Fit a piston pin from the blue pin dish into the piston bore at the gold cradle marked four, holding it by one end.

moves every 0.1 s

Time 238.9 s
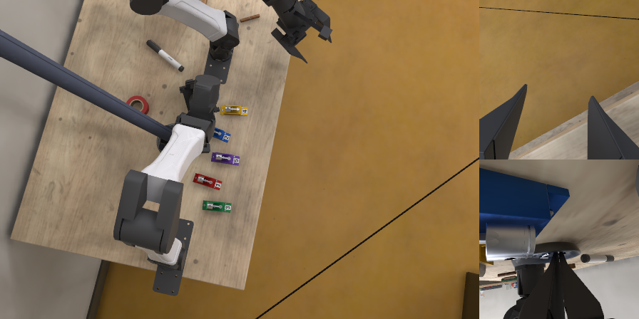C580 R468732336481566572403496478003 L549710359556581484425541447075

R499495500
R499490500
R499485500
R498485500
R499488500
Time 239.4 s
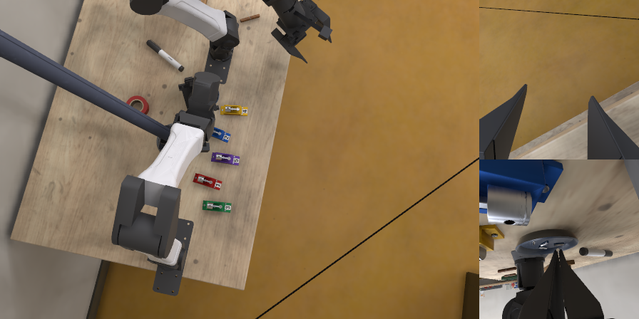C580 R468728336481567572403496478003 L549710359556581484425541447075

R500493500500500500500
hold
hold
hold
R501499500499502502500
R503499500498503505500
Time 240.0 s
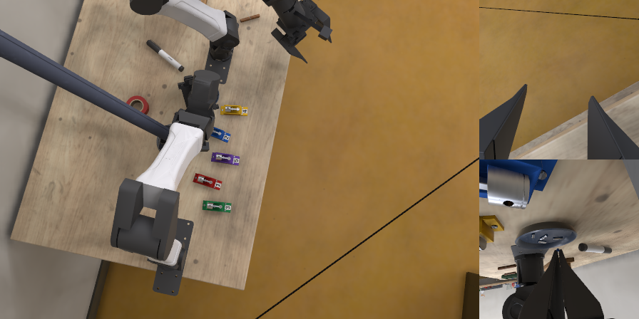C580 R468726336481567572402495479003 L549710359556581484425541447075

R506499500496506508500
R510500499495508511500
R512500498494510513500
R513500498493511515500
R514499498492512516500
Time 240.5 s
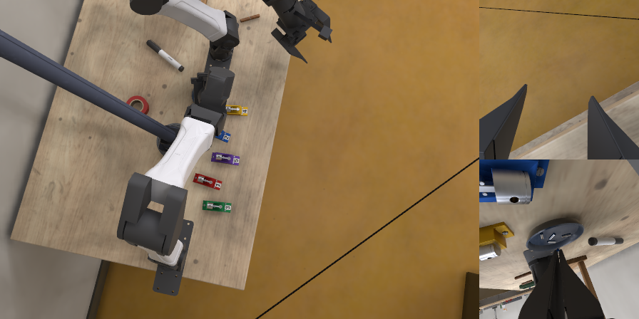C580 R473726336478569569403477492003 L549710359556581484425541447075

R513499498492513516500
R513498497492513516500
R512498497492513516500
R511497497492513516500
R511497497492513516500
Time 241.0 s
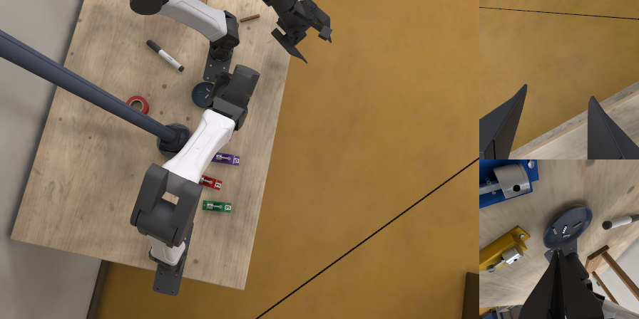C580 R478725335475571566411456514003 L549710359556581484425541447075

R510497497492513516500
R509497497492513516500
R508497496492514515500
R507497495492514515500
R506497495492514515500
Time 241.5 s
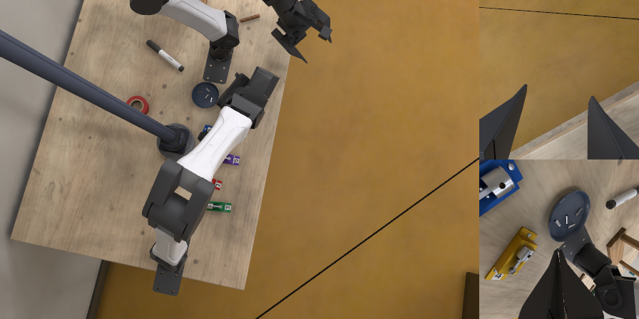C580 R483723333471572563433438540003 L549710359556581484425541447075

R505497496492513515500
R505497496492513515500
R504497496492514515500
R503498496491514515500
R502497496491514515500
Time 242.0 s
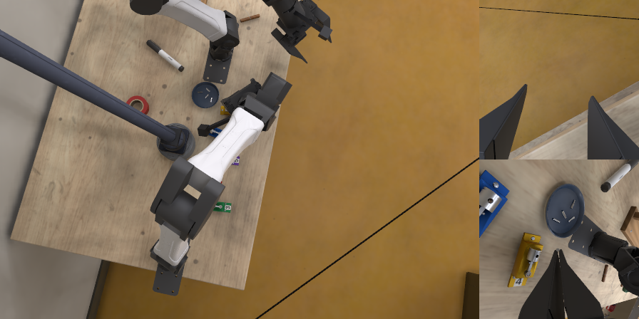C580 R485722331467573560460432561003 L549710359556581484425541447075

R502497497491514515500
R502497497491514515500
R501498497491514514500
R501498497491514514500
R500499498491514514500
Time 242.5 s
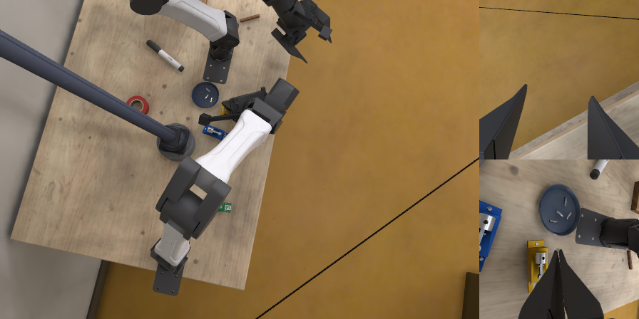C580 R486721329463573557491436576003 L549710359556581484425541447075

R500498498491514514500
R500498498491515514500
R500498498491515514500
R500498498491514514500
R501497499491514514500
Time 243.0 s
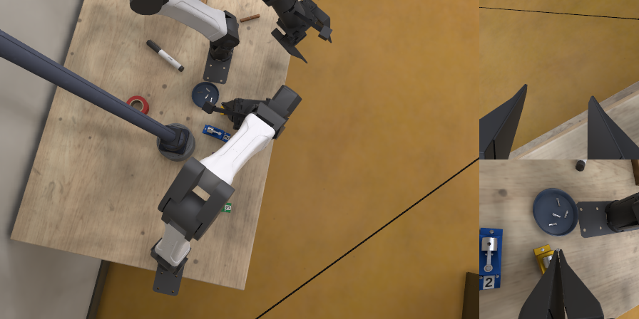C580 R486721329460573556523449583003 L549710359556581484425541447075

R501497499492515514500
R502497499492515514500
R502497499491515514500
R502497500491514514500
R502498500492515514500
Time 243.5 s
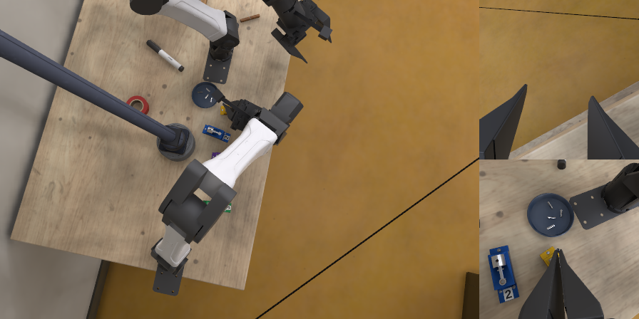C580 R487719328457572555552469580003 L549710359556581484425541447075

R503498499492515514500
R504498499492515514500
R504497499492514513500
R503497499493512512500
R503498499494510510500
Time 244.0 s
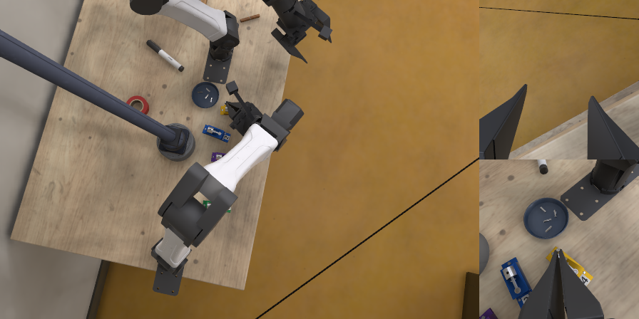C580 R489719328455569556573492568003 L549710359556581484425541447075

R502499499496508507500
R502498499497505505500
hold
hold
hold
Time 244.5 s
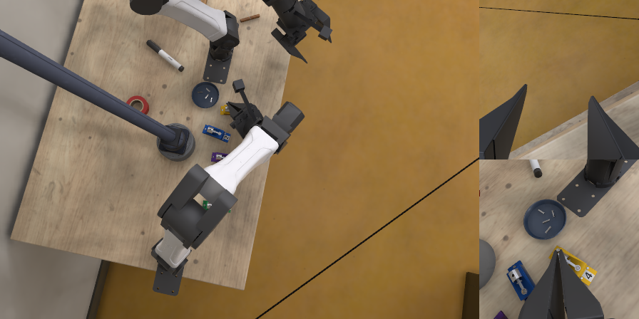C580 R490718327454569557578500563003 L549710359556581484425541447075

R500503500
R500507499501501501500
R500512499
R500515499
R500514499
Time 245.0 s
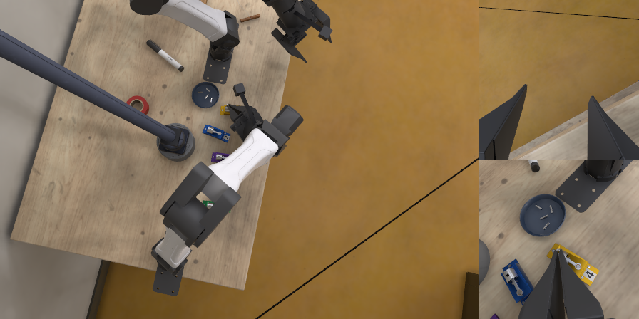C580 R490723327455568557578500562003 L549710359556581484425541447075

R499511500
R499507500
R500504500
R499502501
hold
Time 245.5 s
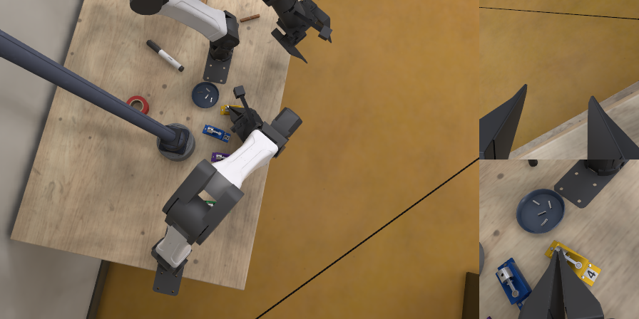C580 R490726327455568557578500562003 L549710359556581484425541447075

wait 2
R498501500
R497501501
R499502501
R500502500
R499502500
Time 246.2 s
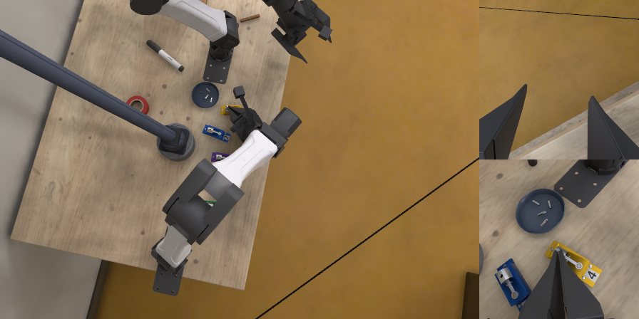C580 R489726327454568558579500562003 L549710359556581484425541447075

R498502500
R500503499
hold
R501503499
R502503499
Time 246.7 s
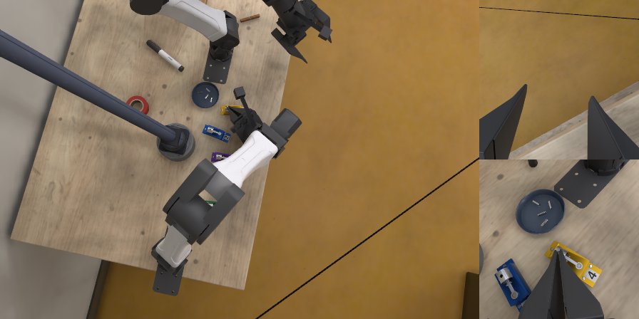C580 R489726327454567558578500562003 L549710359556581484425541447075

R501503500
hold
R500503501
hold
R500504500
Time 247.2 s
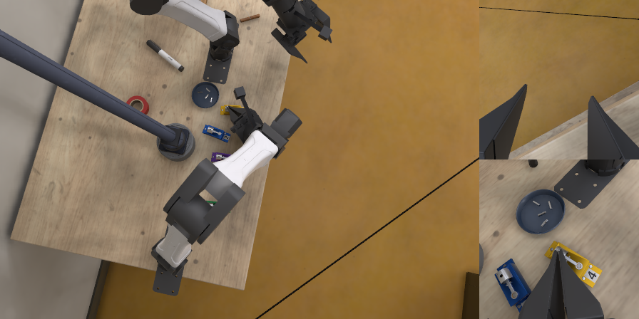C580 R489726327454567558578500562003 L549710359556581484425541447075

R501504499
hold
hold
hold
R500502500
R499499501
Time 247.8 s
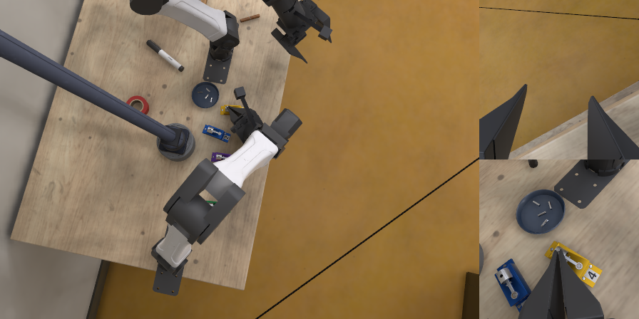C580 R489726327454567558578500562003 L549710359556581484425541447075

R499497501
R500496500
R501498500
R500501500
R500503500
hold
R501503500
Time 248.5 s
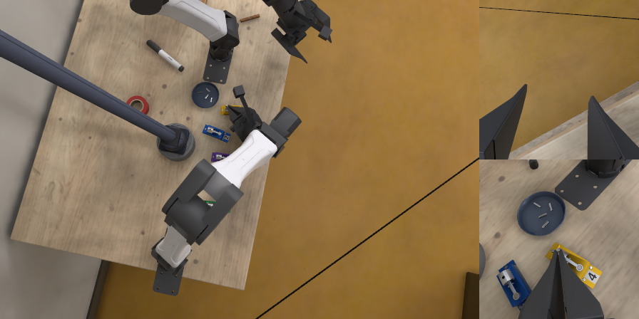C580 R489725328454567558578500562003 L549710359556581484425541447075

hold
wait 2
R502502499
R503502498
R503501498
R502501499
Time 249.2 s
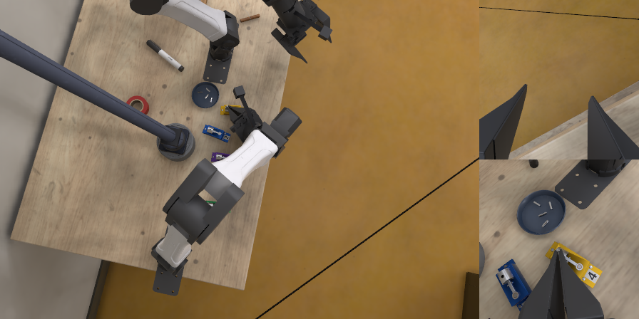C580 R489726327454567558578500562003 L549710359556581484425541447075

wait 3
R500502499
R500503499
R501504499
hold
R502503500
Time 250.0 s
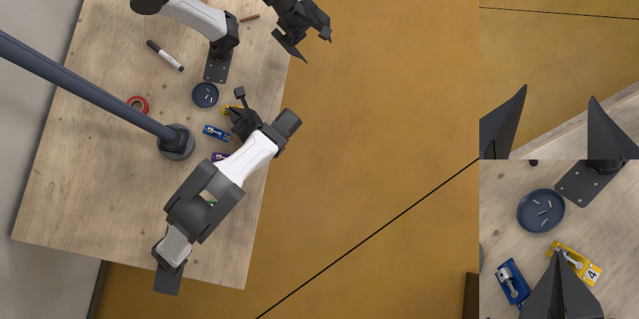C580 R490726327454567558578500562003 L549710359556581484425541447075

R501503500
R499502501
hold
R500502500
hold
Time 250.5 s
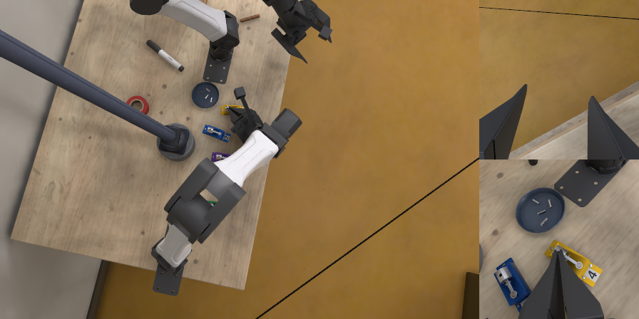C580 R489727327454567558578500562003 L549710359556581484425541447075

R502501499
R503501498
hold
R501502500
R500503500
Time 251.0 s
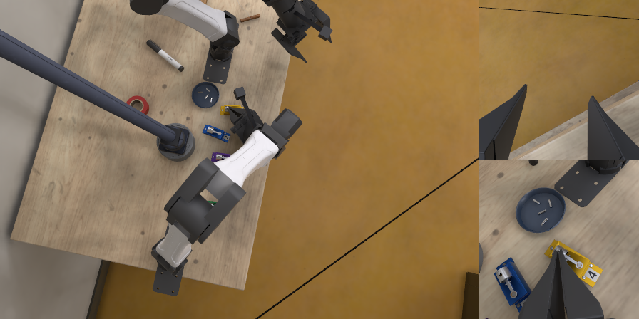C580 R490727327454567558578500562003 L549710359556581484425541447075

R500503500
hold
hold
hold
R501503500499500500511
hold
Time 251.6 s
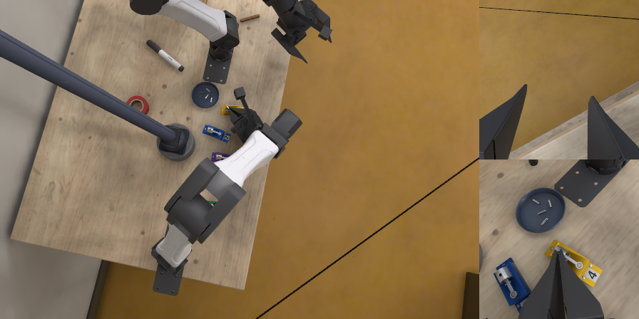C580 R489727327453567558578500562003 L549710359556581484425541447075

hold
hold
R501503500
hold
R501501500499501499500
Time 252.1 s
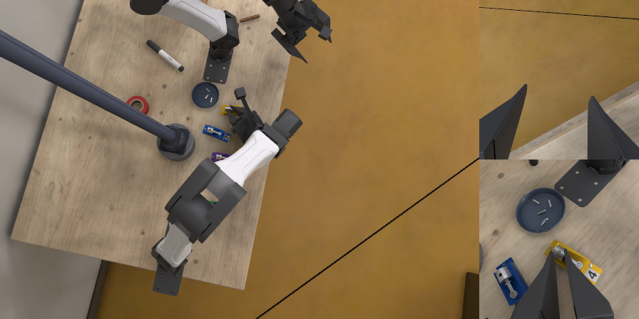C580 R489727327453567558578501563014 L549710359556581484425541447075

R501499500
R501494499499500499516
R501489498
R502483497500500500524
R504479496
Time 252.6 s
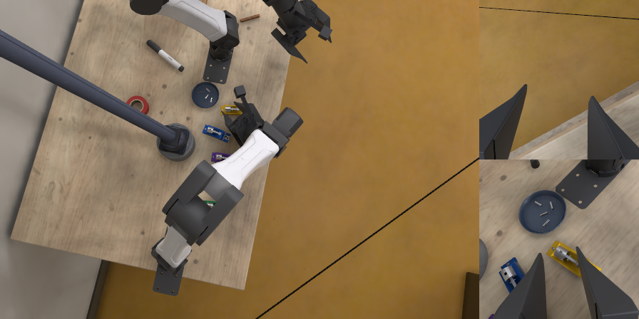C580 R490723326454568557578501562044 L549710359556581484425541447075

R506477494500500500516
R506479493
R505483493500500500515
R504488494
R503492496
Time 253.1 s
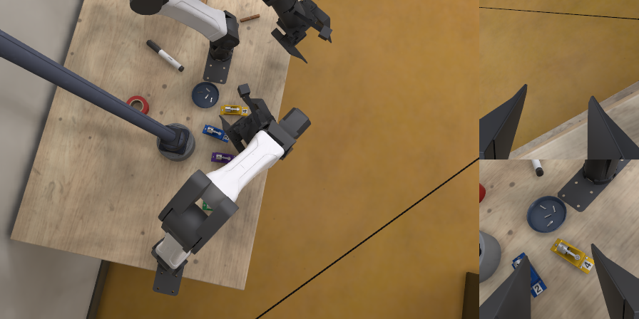C580 R492715324454568557578501562075 L549710359556581484425541447075

R501495498
hold
hold
hold
hold
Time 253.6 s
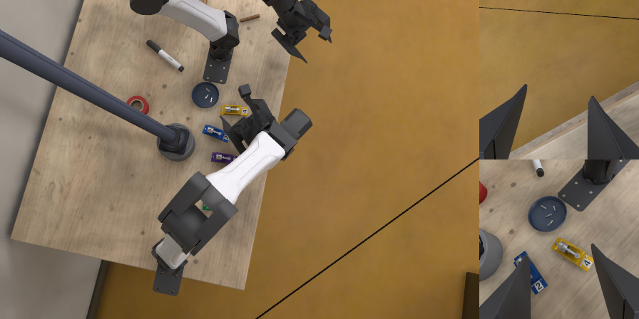C580 R493714323454568557578501562075 L549710359556581484425541447075

hold
hold
hold
hold
hold
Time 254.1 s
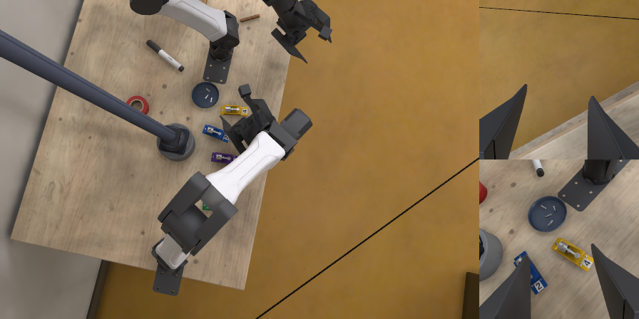C580 R493714323454568557578501562075 L549710359556581484425541447075

done
